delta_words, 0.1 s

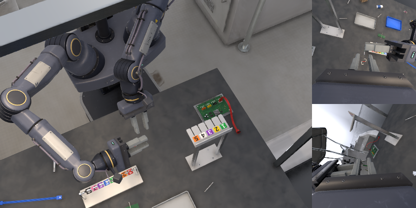R -70 1100 384, 85 16 50, 10 88 -46, 19. L -79 1081 430, 14 85 -51, -85 -16 -50, 26. Base. Camera 1280, -2 90 43, 100 3 0

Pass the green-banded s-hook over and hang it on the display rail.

R right 0 close 4 L down 5 near 4 tipaway 0 B500500500
